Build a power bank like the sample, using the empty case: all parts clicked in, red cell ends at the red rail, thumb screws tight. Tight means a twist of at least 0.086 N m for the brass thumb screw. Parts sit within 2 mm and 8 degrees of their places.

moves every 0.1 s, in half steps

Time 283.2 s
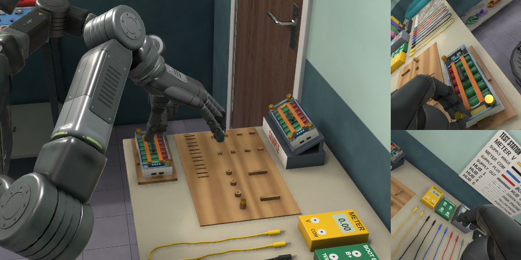C532 R493629452500600500598500519096t515488623i521606624m504606625r487607622l472604602e452616379 L473706585500600500484500599005t516463623i524442625m506443625r490457556l478458551e400638623

L500498500500630500500
L500496500502634500500e611496446
L500498498502634500500
L500496498502634500500t499485494i498509497e587492443
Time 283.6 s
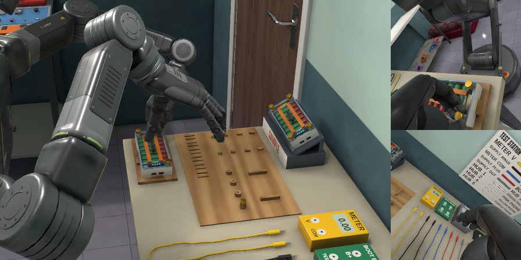C532 R494629452500600500598500519096t515488623i521606624m504606625r487607622l472604602e452616379 L474706585501600500566500575005t515463623i524442624m506443625r490457556l478458551e421638613

L500496498500632500500
L500496498502632500500e553484457
L500496498502610500500
L500496498502564500500t499486495i498508497
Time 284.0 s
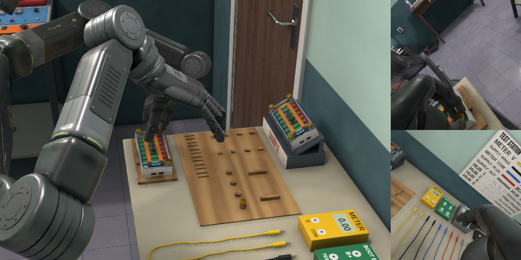C532 R494629452500600500598500519096t515488623i521606624m504606625r487607622l472604602e452616379 L474705584500600500600500508006t515463623i524443625m506443625r490457556l478458551e431635605

hold
Lt499486495m500508496
L498498500500500500500t499487495i498507497
hold
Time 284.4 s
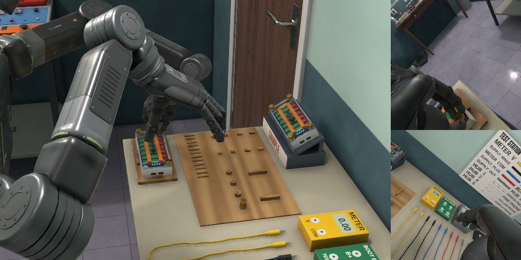C532 R493629452500600500598500519096t515488623i521606624m504606625r487607622l472604602e452616379 L474705584500600500600500490006t515464624i524443625m506443625r490457556l478458551e432635605

Lt499489496i499506498m500506497
L500496500500494500500t500496499i500502500m500502499
L500496502500484500500t500501500i500499500m500499500
L498496502500446500500i500499500m500499500e490504510
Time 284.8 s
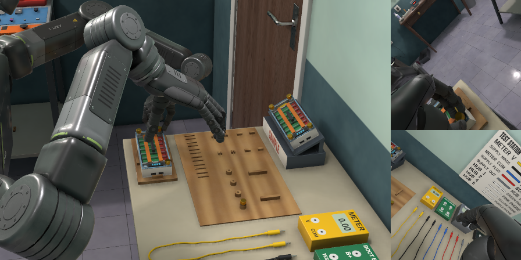C532 R494629452500600500598500519096t515488623i521606624m504606625r487607622l472604602e452616379 L474705584500600500600500498009t515465624i524441625m506442625r490457556l478458551e432635605

L498496504500404498500t500502500i500498500m500499500
L496496504500376500500t500502500i500498500m500498500e455512537
L496496504498368500500t500503500i500497500m500498500
L496498502498368500500t500502500m500498499e425504551
